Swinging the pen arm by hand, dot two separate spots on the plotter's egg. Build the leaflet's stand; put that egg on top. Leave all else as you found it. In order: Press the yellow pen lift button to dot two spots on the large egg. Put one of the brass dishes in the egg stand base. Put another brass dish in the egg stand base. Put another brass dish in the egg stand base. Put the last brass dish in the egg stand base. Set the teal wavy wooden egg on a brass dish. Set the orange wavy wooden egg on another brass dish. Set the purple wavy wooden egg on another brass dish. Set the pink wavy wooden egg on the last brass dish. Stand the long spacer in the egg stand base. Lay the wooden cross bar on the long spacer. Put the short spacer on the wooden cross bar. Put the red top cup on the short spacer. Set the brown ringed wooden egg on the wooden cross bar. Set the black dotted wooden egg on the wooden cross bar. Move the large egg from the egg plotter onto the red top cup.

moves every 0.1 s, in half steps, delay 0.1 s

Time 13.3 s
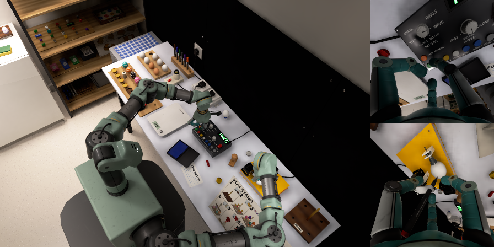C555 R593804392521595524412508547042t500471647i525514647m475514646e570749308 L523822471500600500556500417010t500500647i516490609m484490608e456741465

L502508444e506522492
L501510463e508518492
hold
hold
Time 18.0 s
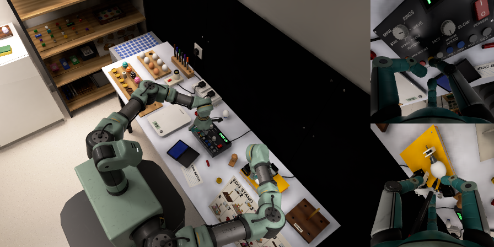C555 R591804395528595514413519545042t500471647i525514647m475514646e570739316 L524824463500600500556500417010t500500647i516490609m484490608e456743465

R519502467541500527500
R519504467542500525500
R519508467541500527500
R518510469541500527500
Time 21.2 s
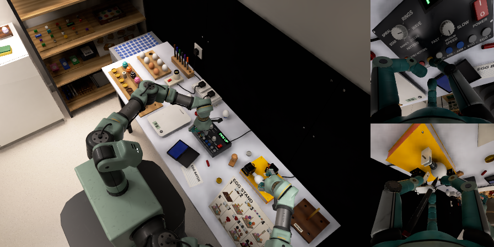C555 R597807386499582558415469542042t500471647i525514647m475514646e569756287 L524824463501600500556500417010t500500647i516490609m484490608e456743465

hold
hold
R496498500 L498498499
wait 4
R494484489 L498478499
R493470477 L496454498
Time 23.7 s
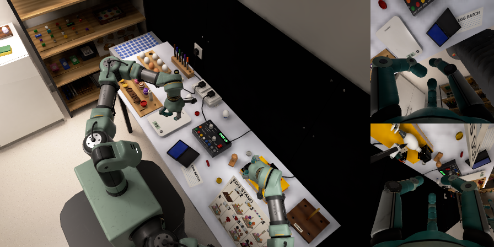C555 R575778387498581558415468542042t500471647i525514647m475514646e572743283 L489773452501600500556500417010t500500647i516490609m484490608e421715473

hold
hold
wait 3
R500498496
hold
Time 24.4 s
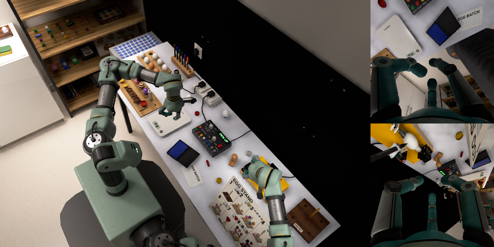C555 R575778387498581558415468542042t500471647i525514647m475514646e572743283 L489773452501600500556500417010t500500647i516490609m484490608e421715473

hold
R499496497
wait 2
B501503503
B502511510
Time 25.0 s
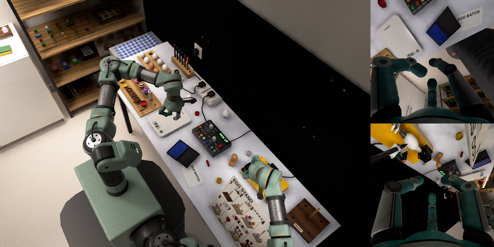C555 R575778386498581558415468542042t500471647i525514647m475514646e572743283 L489773452501600500556500417010t500500647i516490609m484490608e421715473

B504522520
B507534530
B509545539
B510554546
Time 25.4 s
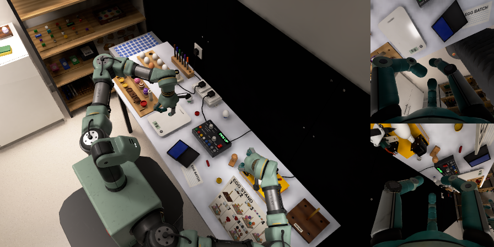C555 R570777399495581558413467537042t500471647i525514647m475514646e571743298 L480772461500600501560501420010t500500647i516490609m484490608e410715479

B510559551
B511562555
B511562555
L500494493500500500500 B510560553
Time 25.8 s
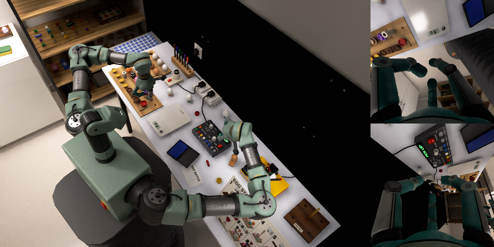C555 R547778441487581556408468524042t500471647i525514647m475514646e564743338 L449773488500600500571500430010t500500647i516490609m484490608e378715494

B509556550
L499496494 B509550544
B508540536
B506529526
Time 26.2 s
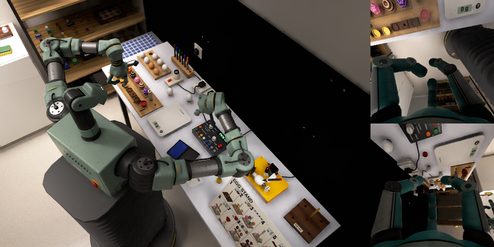C555 R519777476479582554406468511042t500471647i525514647m475514646e552743377 L415773509501600500580499441010t500500647i516490609m484490608e345715505

B503517515
B502508507
B506508509
B513517518
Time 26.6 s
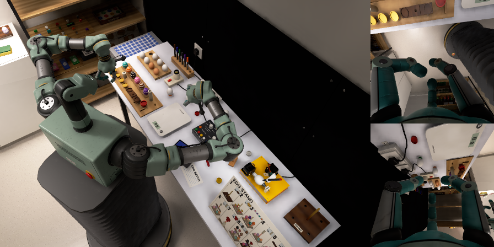C555 R508777488476582553405468506042t500471647i525514647m475514646e546743390 L403773515501600500583499445010t500500647i516490609m484490608e333714508

B519529529
B525539540
B531547548
B534552553
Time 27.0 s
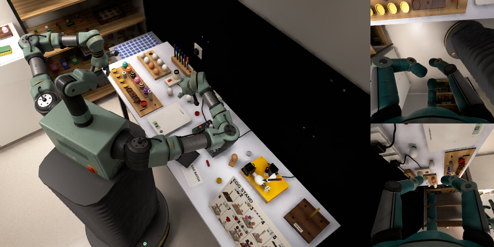C555 R496778506471581551405468498042t500471647i525514647m475514646e539743414 L389773525500600500587500451010t500500647i516490609m484490608e318715513

B535555556
B535556557
B534553555
B531549550
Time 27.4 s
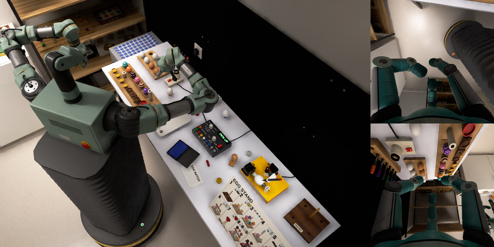C555 R463778543464581545407468483042t500471647i525514647m475514646e522743458 L354773545500600500594500466010t500500647i516490609m484490608e287715521

B527542544
B522534535
B515523525
B508512513
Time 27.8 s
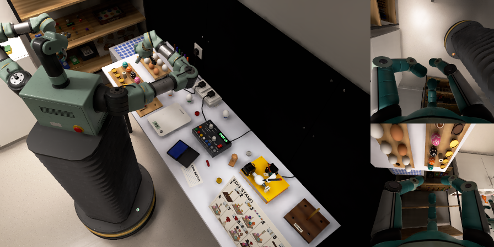C555 R432778569459582540410468471042t500471647i525514647m475514646e503743491 L324774556501600500598499479010t500500647i516490609m484490608e261715523

hold
hold
hold
hold
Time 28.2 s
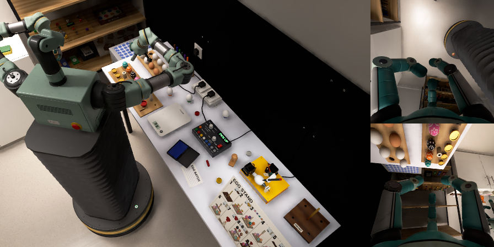C555 R428777571457581540410468469042t500471647i525514647m475514646e499743496 L320772556500600500598500481010t500500647i516490609m484490608e257714523

hold
hold
hold
hold
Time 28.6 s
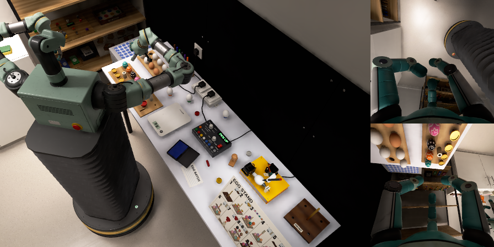C555 R427778572457581539410468469042t500471647i525514647m475514646e498743497 L319773557500600500598500481010t500500647i516490609m484490608e257715523

hold
hold
hold
hold
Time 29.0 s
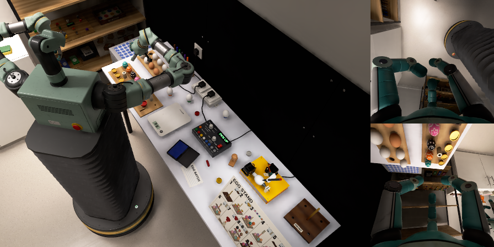C555 R427777572457581540410468469042t500471647i525514647m475514646e499743497 L320773557500600500598500481010t500500647i516490609m484490608e257715523

hold
hold
E490500
E466500
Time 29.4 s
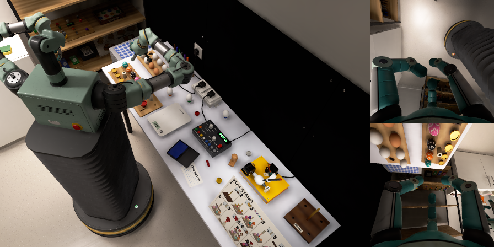C555 R427777572457581540410468469042t500471647i525514647m475514646e499743497 L319773557500600500598500481010t500500647i516490609m483490608e257715523

E438500
E421500
E426500
E450500
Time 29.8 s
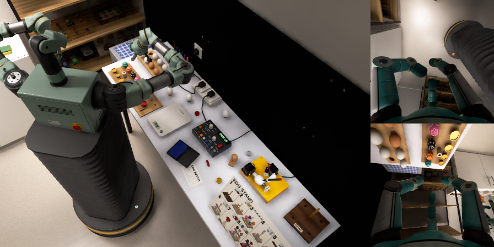C555 R427777572457581540410468469042t500471647i525514647m475514646e499743497 L319773557500600500598500481010t500500647i516490609m484490608e257715523

hold
hold
hold
hold
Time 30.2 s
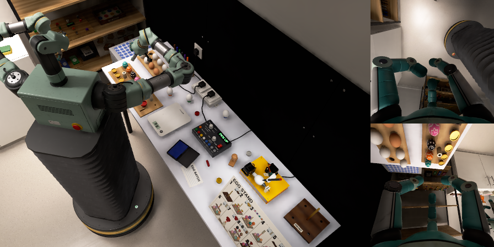C555 R427777572457581540410468469042t500471647i525514647m475514646e499743497 L319773557500600500598500481010t500500647i516490609m484490608e257715523

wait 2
R488498492
R475498488
R456498481
R443496476
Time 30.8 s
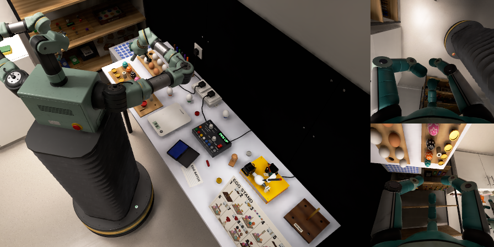C555 R426777571457581540410468469042t500471647i525514647m475514646e498743497 L320773557500600500598500481010t500500647i516490609m484490608e257715523

R443496476
R451496479
R468498486
R483498491
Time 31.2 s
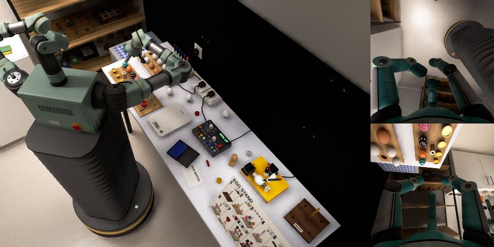C555 R418777568458581540410468469042t500471647i525514647m475514646e495744500 L319773557500600500598500481010t500500647i516490609m484490608e257715523

hold
hold
hold
B501501500
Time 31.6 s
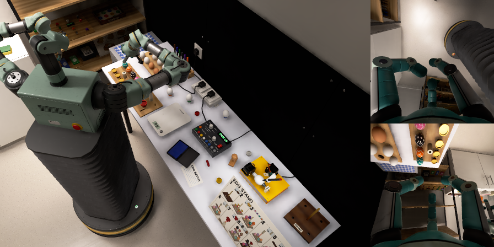C555 R416777567458581540410468469042t500471647i525514647m475514646e495744501 L319773557500600500598500481010t500500647i516490609m484490608e257715523

B506506500
B516516500
B527527500
B535536500
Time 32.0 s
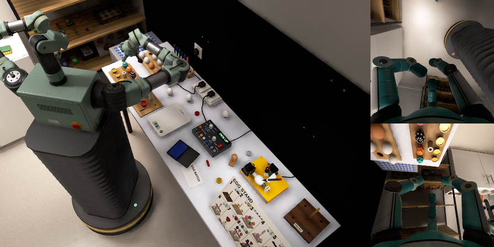C555 R414777571457581540411468469042t500471647i525514647m475514646e492744504 L317772560500600501598500481010t500500647i516490609m483490608e255715527

B540540500
B541541500
B538538501
B530531500
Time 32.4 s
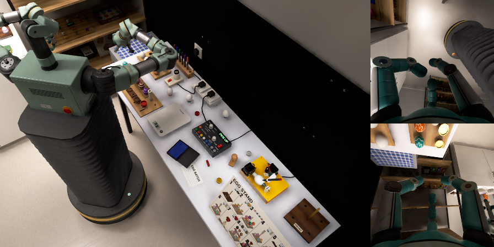C555 R398778593458582539410468469042t500471647i525514647m475514646e479744523 L302774582501600499598499481010t500500647i516490609m484490608e242715545

B520520500
B509508500
hold
hold
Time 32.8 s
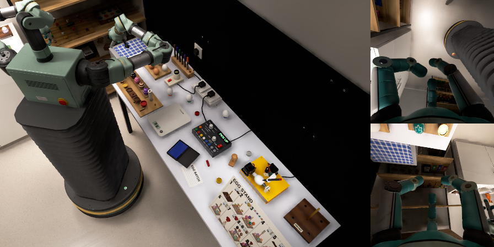C555 R393778600458582539410468469042t500471647i525514647m475514646e473744533 L296773590501600500598499481010t500500647i516490609m484490608e235714556

hold
hold
hold
hold
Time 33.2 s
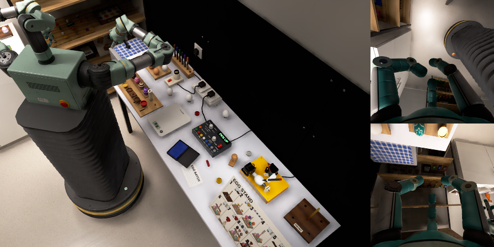C555 R394777599457581540410468469042t500471647i525514647m475514646e472744533 L297773589500600500598500481010t500500647i516490609m484490608e235715555

hold
hold
hold
hold
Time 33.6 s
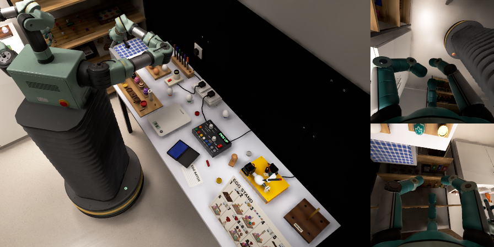C555 R393777600457581540410468469042t500471647i525514647m475514646e472744534 L297773589500600500598500481010t500500647i516490609m484490608e235715555

hold
hold
hold
R496516496495500494500t500498500i501501499m499501500
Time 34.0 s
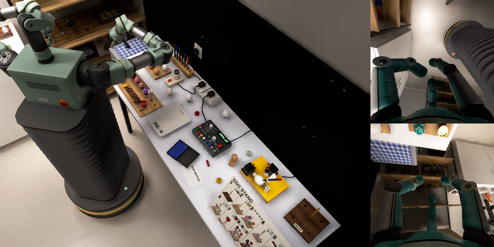C555 R393778600457581540410468469042t500471647i525514647m475514646e472744534 L297773589500600500598500481010t500500647i516490609m484490608e235715555

R489538494488500487500
R476574492478500476500t500499500i501501500
R465606489469498466500
R454638488461498457500m499500500
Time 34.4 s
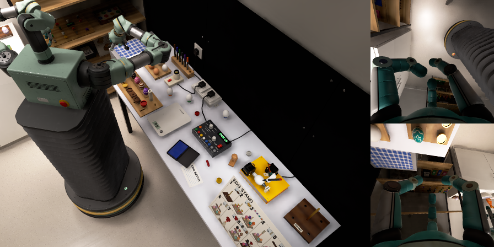C555 R392784599463587534408473471045t500469647i526515646m474515646e470744536 L297773589500600500598500481010t500500647i516490609m484490608e235715555

R450658486454498450500
R448658485454500450500
R454646485460500453500
R467618487469500463500
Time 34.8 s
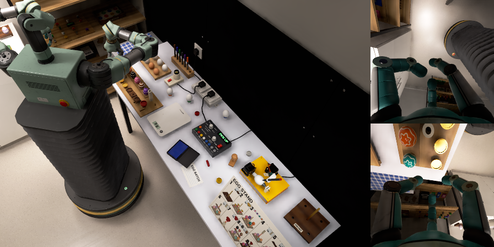C555 R384809597486598511404489475045t500470647i526516647m473515647e453746548 L297773589500600500598500481010t500500647i516490609m484490608e235715555

R481590491480500475500
R493554493
R497528494
hold
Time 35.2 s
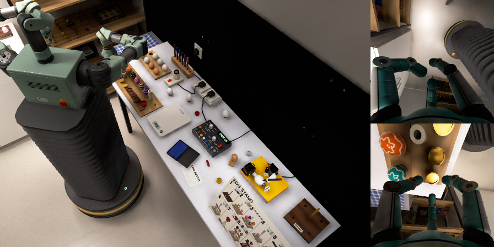C555 R381823595500600500403500475045t500470647i526516647m473515647e438751554 L297773589500600500598500481010t500500647i516490609m484490608e235715555

hold
hold
hold
R501512499
R501528501501498501500
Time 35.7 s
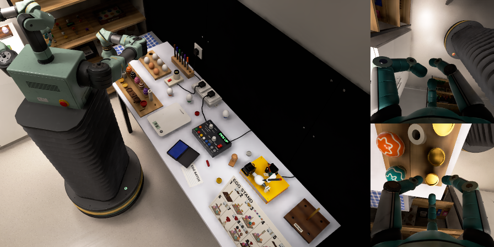C555 R381824595500600500403500475045t500470647i526516647m473515647e437751555 L297773589500600500598500481010t500500647i516490609m483490608e235715555

R501540501
R503542500
R501532499
hold
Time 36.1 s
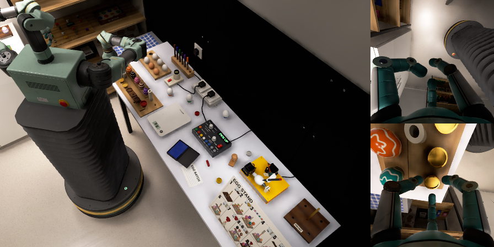C555 R381829596500600500403500474045t500470647i526516647m473515647e436755554 L297773589500600500598500481010t500500647i516490609m484490608e235715555

hold
hold
hold
hold
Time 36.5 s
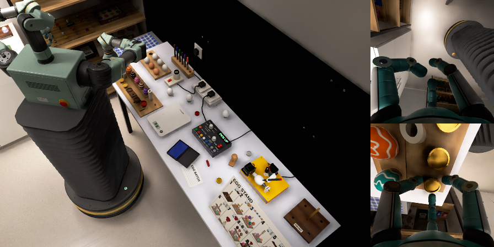C555 R381831596500600500403500474045t500470647i526516647m473515647e436756553 L297773589500600500598500481010t500500647i516490609m484490608e235715555

Rt500505500i495497500m504498500
hold
Rt500505500i495497500m504498500
Rt500505500i495497500m504498500
Rt500505500i495497500m504498500
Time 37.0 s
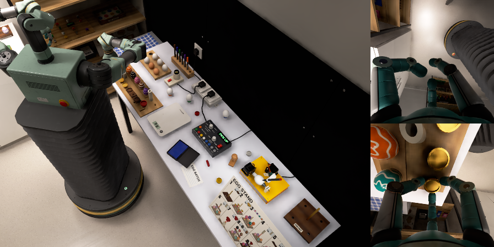C555 R381831596500600500403500474036t500475647i522513647m477513647e436756553 L297773589500600500598500481010t500500647i516490609m484490608e235715555

Rt500499500i500499500m504498500
Rt500502499i497498498m501499499
Rt500506498i493495497m505497498
Rt500510497i488493495m509495496
Rt500508497i491494496m508496497
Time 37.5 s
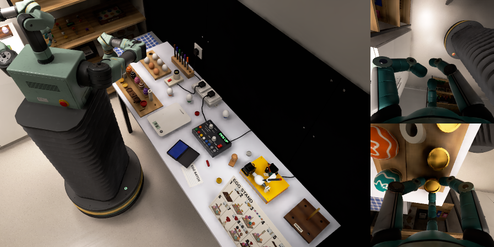C555 R381831596500600500403500474032t500476647i521512647m479512647e436756553 L297773589500600500598500481010t500500647i516490609m483490608e235715555

R501486499
R501464499
R517442492
R546424482
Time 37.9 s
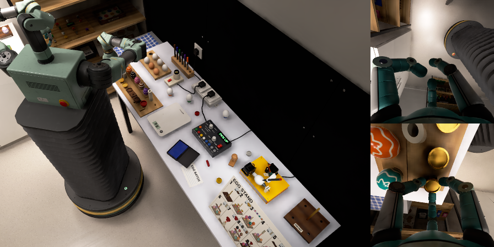C555 R381829596500600500403500474031t500477647i520512647m480512646e436755554 L297773589500600500598500481010t500500647i516490609m483490608e235715555

R586416470
R621416460
R645416451
R657418446
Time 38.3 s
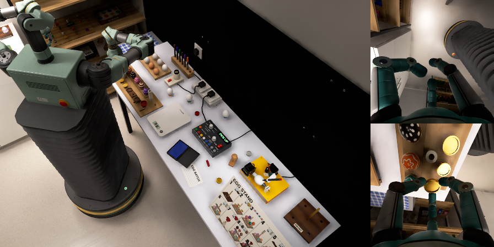C555 R394817592500600501403500474031t500477647i520512647m480512646e448748551 L297773589501600500598499481010t500500647i516490609m484490608e235715555

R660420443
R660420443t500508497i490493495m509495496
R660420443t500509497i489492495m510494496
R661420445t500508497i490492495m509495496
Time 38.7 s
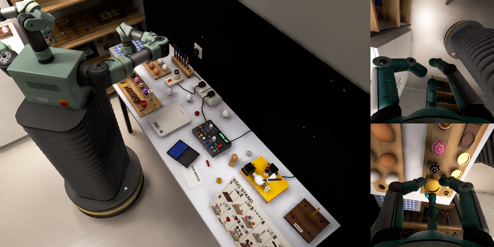C555 R418805584500600501403500474031t500477647i520512647m480512646e468739539 L297773589500600500598500481010t500500647i516490609m484490608e235715555

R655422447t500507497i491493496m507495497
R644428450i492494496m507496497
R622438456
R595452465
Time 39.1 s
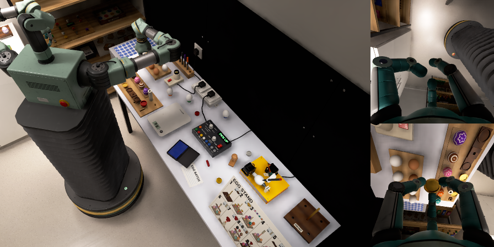C555 R442794577499600501403500474031t500476647i520512647m480511646e484730522 L297773589500600500598500481010t500500647i516490609m484490608e235715555

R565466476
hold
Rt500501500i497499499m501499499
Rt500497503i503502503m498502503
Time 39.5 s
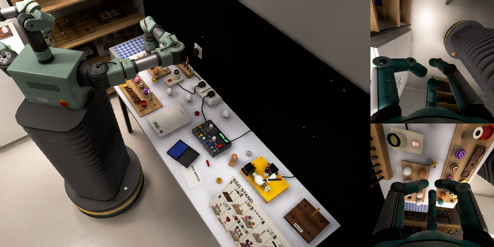C555 R452789573499600501403499474015t500483644i513507643m486508644e489726513 L297773589500600500598500481010t500500647i516490609m484490608e235715555

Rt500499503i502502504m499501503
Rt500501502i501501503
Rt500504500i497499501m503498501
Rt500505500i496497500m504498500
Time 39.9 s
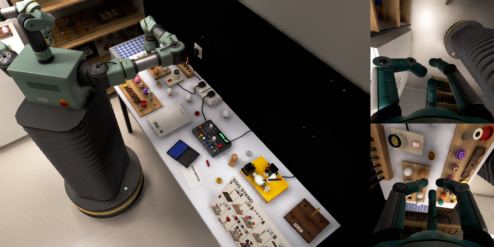C555 R452789573500600500403500474019t500483647i515509647m485509646e489726513 L297773589500600500598500481010t500500647i516490609m484490608e235715555

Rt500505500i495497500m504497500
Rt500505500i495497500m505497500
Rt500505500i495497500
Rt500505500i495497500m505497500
